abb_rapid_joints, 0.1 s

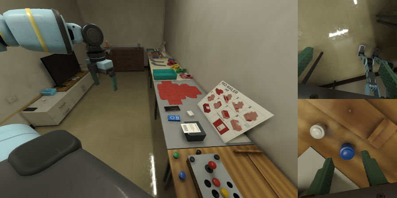R joints 100 99 -119 125 -107 66 41, 227 -467 81, -8 2 -100, -21 -98 0, 46. L joints -6 125 25 100 122 -85 22, 419 424 412, 1 0 -100, 0 -100 0, 110. Torso joints 488. Base. Camera 130 40 646, 72 37 -59, 45 -89 0
T_ROB_R: MoveAbsJ [100.3,99.3,-119.1,125.5,-106.6,66.4,41.2], vmax, fine, tool0;
T_ROB_R: g_MoveTo 46.2;
T_ROB_L: MoveAbsJ [-5.6,125.0,25.0,99.7,122.1,-85.1,22.3], vmax, fine, tool0;
T_ROB_L: g_MoveTo 110.0;
Set_torso [487.7];
Set_base [0.0,0.0,0.0];

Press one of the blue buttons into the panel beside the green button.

T_ROB_R: MoveAbsJ [99.8,99.3,-119.6,125.0,-106.9,65.1,41.0], vmax, fine, tool0;
T_ROB_L: MoveAbsJ [-5.9,125.1,24.9,99.7,122.1,-85.0,22.3], vmax, fine, tool0;
Set_base [0.2,0.1,0.0];
